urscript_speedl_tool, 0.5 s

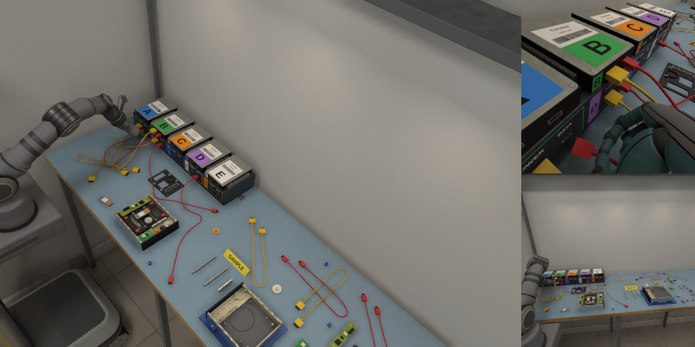R -394 1170 1311, 9 85 51, 77 26 -58, 0, tips 15 29 91, 17 40 91, 6 37 55. Base. Camera 1203, 7 72 70, 99 -10 0

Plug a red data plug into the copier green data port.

speedl(in_tool([-0.004, -0.002, 0.007, 0.59, -0.10, 0.27]), a=5)
rq_move(255)
set_thumb([0.000, 0.000, 0.000])
set_index([0.000, 0.000, 0.000])
set_middle([0.000, 0.000, 0.000])
set_base([0.000, 0.000, 0.000])
